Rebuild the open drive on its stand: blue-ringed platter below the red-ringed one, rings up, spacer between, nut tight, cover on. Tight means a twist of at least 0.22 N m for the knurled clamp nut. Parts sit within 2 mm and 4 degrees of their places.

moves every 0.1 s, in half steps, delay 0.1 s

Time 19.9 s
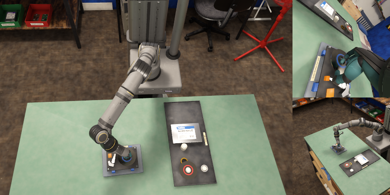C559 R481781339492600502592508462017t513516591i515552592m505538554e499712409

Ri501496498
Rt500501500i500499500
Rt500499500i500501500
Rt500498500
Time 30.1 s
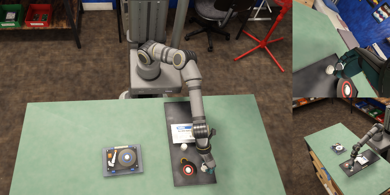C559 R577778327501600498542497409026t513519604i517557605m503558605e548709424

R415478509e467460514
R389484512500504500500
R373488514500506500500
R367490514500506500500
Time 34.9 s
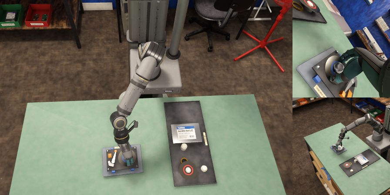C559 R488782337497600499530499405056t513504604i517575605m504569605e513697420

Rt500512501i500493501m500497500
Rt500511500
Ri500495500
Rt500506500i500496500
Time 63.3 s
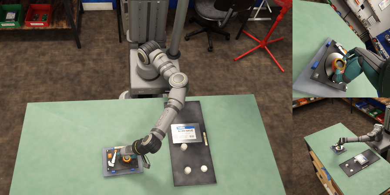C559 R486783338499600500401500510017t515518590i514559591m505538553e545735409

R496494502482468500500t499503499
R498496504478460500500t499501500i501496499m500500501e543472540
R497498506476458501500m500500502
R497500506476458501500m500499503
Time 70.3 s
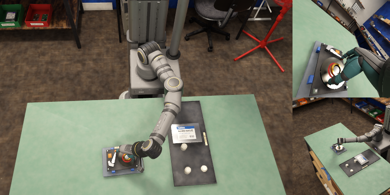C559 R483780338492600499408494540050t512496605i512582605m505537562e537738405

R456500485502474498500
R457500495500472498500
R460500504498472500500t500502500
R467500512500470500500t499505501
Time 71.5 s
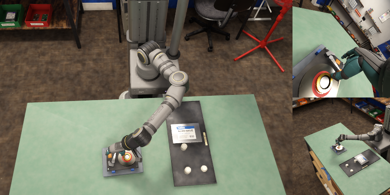C559 R474780340493600499400493494037t511510606i512582605m505537562e546732410

R531502472500470500500t498485498
R522500463500472500500t501490498
R512498460500472500500t504494499
R500500460500472500500t506498500
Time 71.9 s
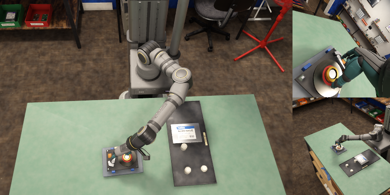C559 R480780336493600498403493476054t502493603i512582605m505537562e548730413

R490498463500472500500t508501501
R480498468498472500500t509503502
R471498475498472500500t508506502
R468500487498470500500t504508502
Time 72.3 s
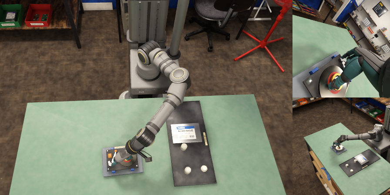C559 R480780329493600498408493461058t511489602i512582605m505537562e545728411

R468500499500470500500t501509502
R475500511500470500500t497509502
R480500522500472500500
R491502527500470500500t491507501e494452521
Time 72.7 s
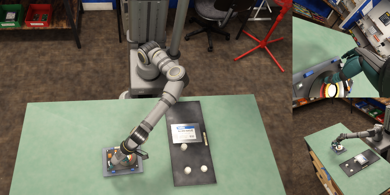C559 R476780327494600496416493446053t525494604i512582605m505537562e541723411

R503504532500470500500t488502500
R517504528502468500500t485495499
R530504521502470500500t485489499
R540504512502470500500t486482498
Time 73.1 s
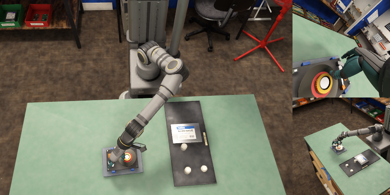C559 R475779331495600495426492433033t519513605i512582605m505537562e540715415

R544502499500470500500t492479497
R543500487500470500500t499481497
R538500476500470500500t503486498
R529500469500472500500t506493499
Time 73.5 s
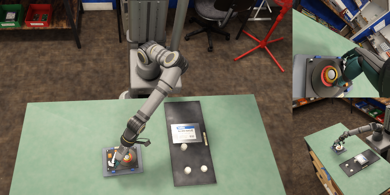C559 R481780332495600494439493421052t501495602i512582605m505537562e538708418

R516500464500472500500t508498501
R504500465500472500500t508503502
R494498466500472498500t509507503
R485500471500472498500t507511504
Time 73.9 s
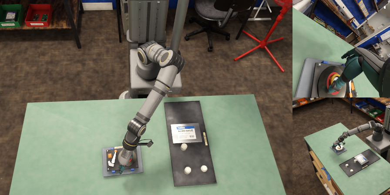C559 R485780327496600494453493412063t508484600i512582605m505537562e532706417

R476500481500470500500t502513503
R473500493498470500500t497512502
R472500505498470500500t494512502
R476500517498470500500t491509502
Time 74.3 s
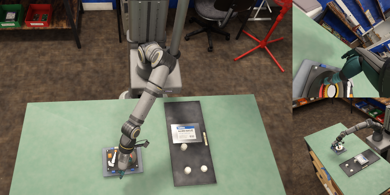C559 R484780323498600494468493406054t525493603i512582605m505537562e523704415

R481502526500470500500t488504501
R495500533500468500500t488496500
R510500535500468500500t485491499
R522502532500468500500t486484498
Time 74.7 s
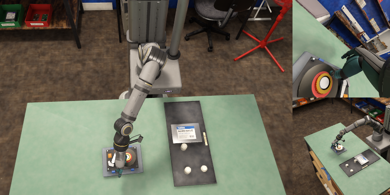C559 R481780325499600493484493402034t519513605i512582605m505537562e514699418

R533502527500470500500t492480497
R542502516502470500500t498481497
R545500505502472498500t502486498e500496504
R546500495502472498500t506491499
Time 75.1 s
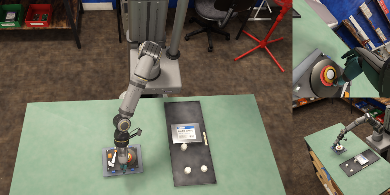C559 R485780330499600492501492400050t501497603i512582605m505537562e509696422

R539502486500472498500t508498500
R532502476500472498500t510502502
R521502470500470500500t511506503
R508504465500470500500t509510503
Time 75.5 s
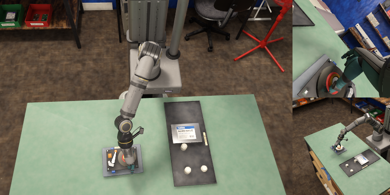C559 R492779328501600493518493402062t507485600i512582605m505537562e509697420

R497506468500472500500t508512503
R485506473498472498500t501516504
R472506483498472498500t497514503
R466504500498470498500t492511502
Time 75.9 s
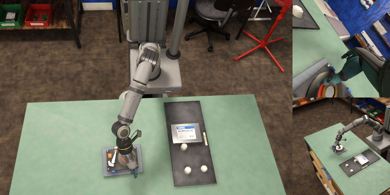C559 R493779323502600494534494406054t524492603i512582605m505537562e507702416

R465504514498470500500t490506501
R475502527498470500500t491500500
R484502538500470500500t491496499
R495502545500470500500t493491499
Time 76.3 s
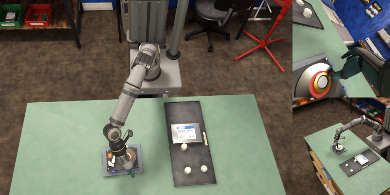C559 R489780324503600493549493413037t517510605i512582605m505537562e502704414

R509502547502470500500t497488498
R523500544502470500500t502487499
R536500536502472500500t505488499
R545500525502472498500t508493500
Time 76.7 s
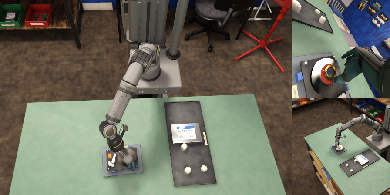C559 R489780331504600494563493423046t504501603i512582605m505537562e500703416

R550502513502472498500t510497501
R548504499502472498500t511501501
R543506485502472498500t510505502
R530506481500476498500t505508502
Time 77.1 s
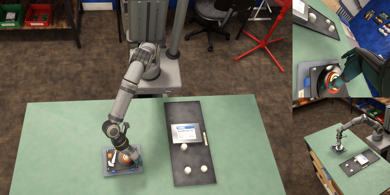C559 R496779334505600495575493434057t511490603i512582605m505537562e501702416

Rt500508501
Rt498507501
R500500498500498500500t496505501
hold
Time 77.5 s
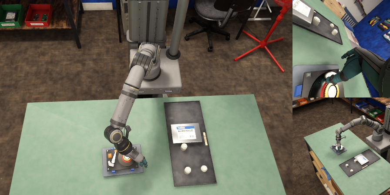C559 R500780332506600496581493442049t518497604i512582605m505537562e500705414

Rt496502500
R500500498500498500500t496500500
R499500490500490500500
R496500480500482500500t497498500
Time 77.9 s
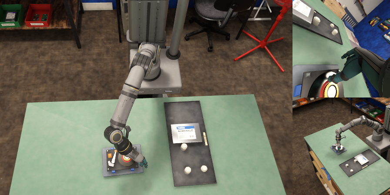C559 R500780331506600496582493443046t516501605i512582605m505537562e500706413

R487500475500474500500
R480500478500472500500t497497499
R471500491500470500500t497496499
R464500502500472500500t498494499
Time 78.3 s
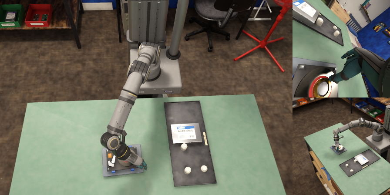C559 R498780328506600497589493455044t514503605i512582605m505537562e498713409

R462500516500472500500t499493499
R465500528500472500500t501493499
R472500539500470500500t502495499
R477500545500472500500t502499500i500498499
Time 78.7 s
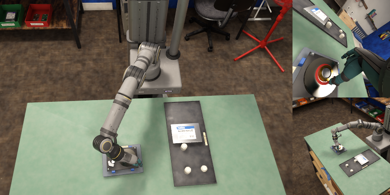C559 R492780330507600498595493471050t511497604i512582605m505537562e493719407

R474496537503480506500t501504498i500492491
R469492526503490514500t500502500i500488486
R475494513i501490487
Rt500503499i500499499
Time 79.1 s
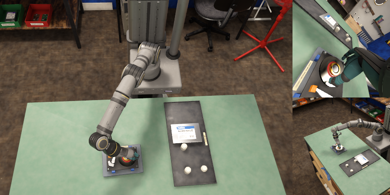C559 R488779336503600499598497481043t513498603i512571596m505537562e492718408

R494498501500500504500t500510496i500500504m500500498
Rt500504495i500498498m500499500
Rt500506490i500498495m500500501
Rt500507490i500499495m500500501
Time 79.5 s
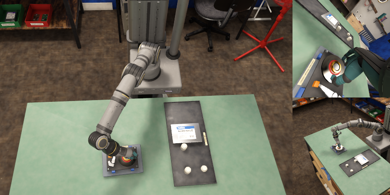C559 R486779337500600500598500481035t513505600i513568594m505536561e492717408

Rt500505496i500502500
Rt500502500i501496499m500500499
Rt500499499i500499500m500500501
Rt500500498m500499500
R502500502t500504497i500499499m500500498
